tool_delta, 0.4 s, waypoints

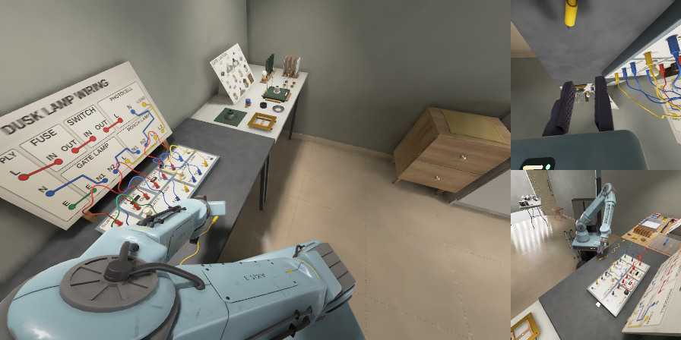R -174 573 321, -4 78 62, -100 -1 -6, 27. Base. Camera 676, 0 76 65, 100 0 0

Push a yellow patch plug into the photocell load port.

R530496518518515526500 B500500500
